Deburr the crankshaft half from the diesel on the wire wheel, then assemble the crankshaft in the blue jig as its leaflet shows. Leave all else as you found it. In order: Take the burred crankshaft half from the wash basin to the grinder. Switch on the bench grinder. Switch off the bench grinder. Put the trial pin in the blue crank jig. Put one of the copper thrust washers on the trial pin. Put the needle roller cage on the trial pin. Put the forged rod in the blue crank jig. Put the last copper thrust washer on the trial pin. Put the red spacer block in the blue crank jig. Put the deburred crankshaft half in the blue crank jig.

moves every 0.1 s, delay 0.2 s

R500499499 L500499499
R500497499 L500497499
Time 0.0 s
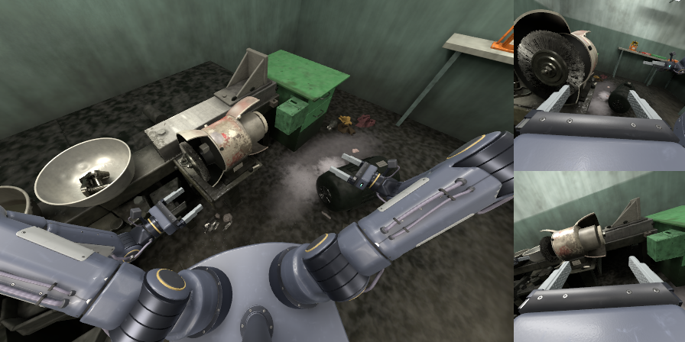C555 R580631359428507569568520570110e601555296 L439639324565507575575485436110e382560271 E489554

R500491499e500492500 L500491499e500492500
R500483499e501484501 L500483499e499484501
R500476499e500477500 L499476499e500477500
R500472499e498474498 L499473499e503473497
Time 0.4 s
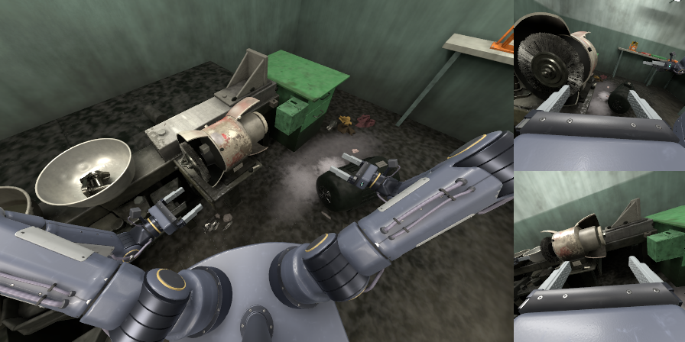C554 R580629361427507568568520571110e601553298 L440637325565507576576485436110e383558272 E489555

R500471499e497474498 L500472499e503472497
R500475499e499477500 L500476499e501477500
R500478500e500479501 L500478500e500479501
R500479500e501479500 L500478500e500479500
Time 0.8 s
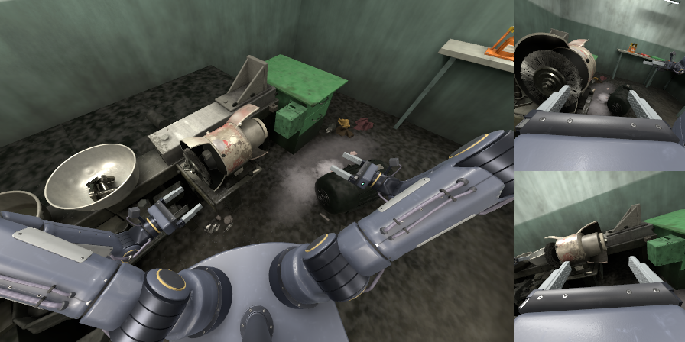C554 R580630360427507567567520571110e601556297 L440639323564507576576485437110e385560268 E489554

R499478499e500478500 L500478499e500479500
R500479498e501479500 L500479499e499480501
R500481499e502481502 L500482499e497483503
R500488499e503487503 L500488499e495490504
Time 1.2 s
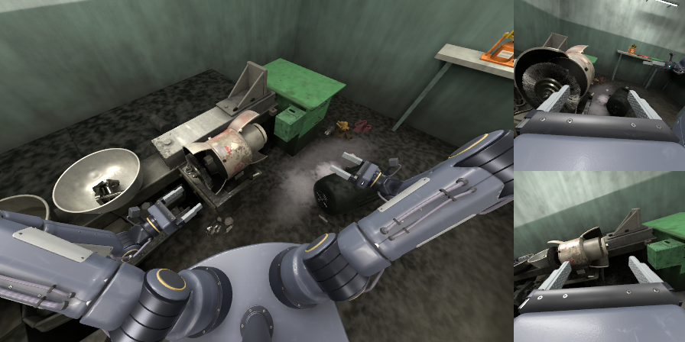C555 R582636358428507569568520570110e602561294 L442644323565507575575485436110e385565269 E489554

hold
hold
hold
hold
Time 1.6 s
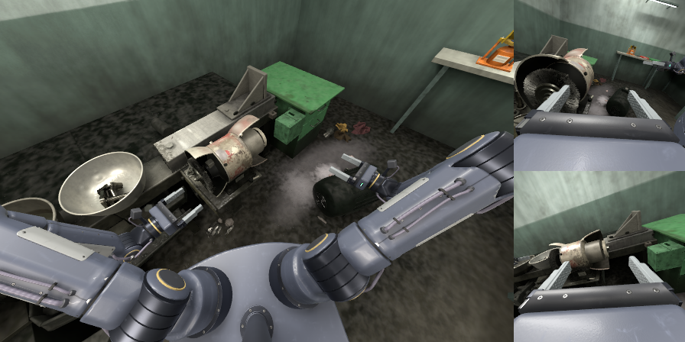C555 R583640355427507568568520570110e604564292 L443648320565507575575485436110e385569267 E489554

L500499499
hold
R499500501500500499500
R497501504500500498500
R495502508500500496500
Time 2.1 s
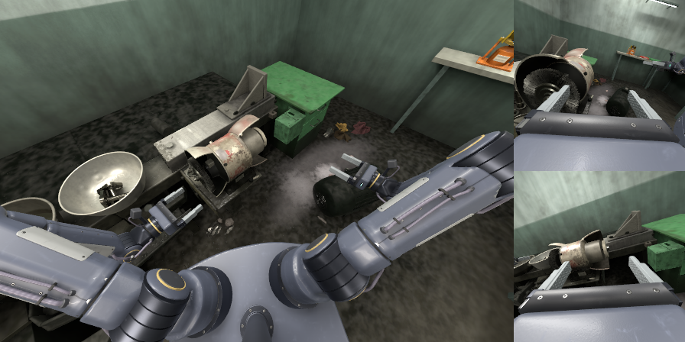C554 R580634358428507569569520570110e601558294 L440642324566507575575485435110e382563272 E489554

R493504511500500495500e498499500
R490506515499500493500e498498500
R488507518499501492500e496497501
R485507521499501490500e495496503
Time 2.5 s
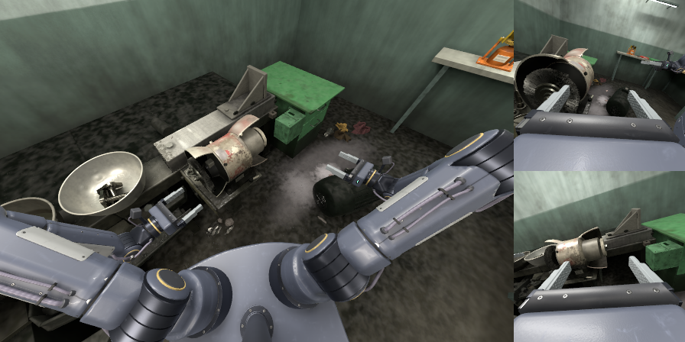C555 R581641359428511568569516570110e604563293 L443648320565507575575485436110e386568267 E489554

R483508523499501489500e494496503
R482507526499501487500e493495504
R480507527499501486500e492495504
R479506528499501485500e492494504
